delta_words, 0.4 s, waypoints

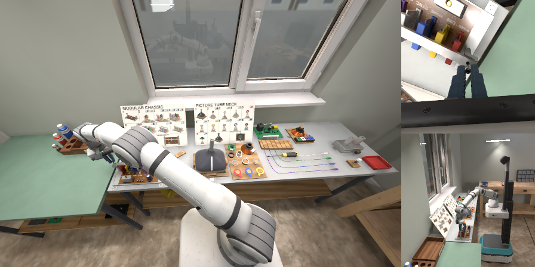R -495 639 407, 0 100 1, -80 0 -59, 8. Base. Camera 771, 0 72 69, 100 0 0

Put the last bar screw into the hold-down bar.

R left 1 down 7 away 1 tipaway 0 close 8
